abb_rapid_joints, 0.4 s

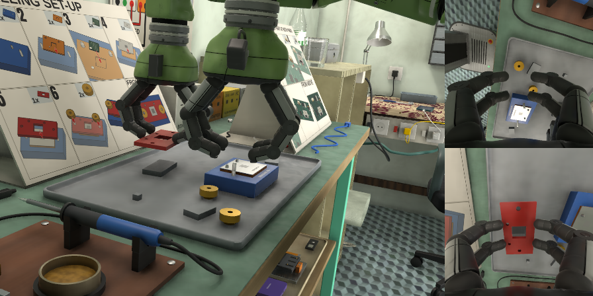R joints -23 31 20 39 145 108 -19, 585 15 55, 1 -1 -100, -99 -14 -1, 45, tips 18 -31 131, 18 30 131, -18 30 131, -18 -30 130. L joints -11 -30 58 76 132 131 -25, 412 136 85, 1 0 -100, 98 21 1, 32, tips 18 25 131, 18 -23 131, -18 -23 131, -18 23 131. Torso joints 805. Base. Camera 231 619 222, 37 -90 -24, -91 -40 8
T_ROB_R: MoveAbsJ [-23.1,30.9,19.7,38.6,145.1,107.9,-19.3], vmax, fine, tool0;
T_ROB_R: g_MoveTo 44.8;
T_ROB_R: Set_thumb [18.4,-30.6,130.9];
T_ROB_R: Set_index [18.4,30.2,130.8];
T_ROB_R: Set_middle [-18.4,30.1,130.7];
T_ROB_R: Set_ring [-18.4,-29.9,130.5];
T_ROB_L: MoveAbsJ [-10.7,-29.6,58.4,75.9,131.9,131.4,-25.2], vmax, fine, tool0;
T_ROB_L: g_MoveTo 31.8;
T_ROB_L: Set_thumb [18.4,24.8,131.4];
T_ROB_L: Set_index [18.4,-23.0,130.6];
T_ROB_L: Set_middle [-18.4,-23.1,130.6];
T_ROB_L: Set_ring [-18.4,23.0,130.7];
Set_torso [805.0];
Set_base [0.0,0.0,0.0];

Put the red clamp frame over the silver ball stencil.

T_ROB_R: MoveAbsJ [-26.3,7.2,36.7,56.4,136.2,124.7,-20.4], vmax, fine, tool0;
T_ROB_R: g_MoveTo 29.8;
T_ROB_R: Set_thumb [18.4,-23.1,127.9];
T_ROB_R: Set_index [18.4,19.7,126.8];
T_ROB_R: Set_middle [-18.4,19.6,126.6];
T_ROB_R: Set_ring [-18.4,-19.4,126.4];
T_ROB_L: MoveAbsJ [-10.8,-29.6,58.3,75.8,131.9,131.4,-25.2], vmax, fine, tool0;
T_ROB_L: g_MoveTo 31.3;
T_ROB_L: Set_thumb [18.4,23.9,131.1];
T_ROB_L: Set_index [18.4,-23.3,130.7];
T_ROB_L: Set_middle [-18.4,-22.8,130.2];
T_ROB_L: Set_ring [-18.4,22.6,130.3];
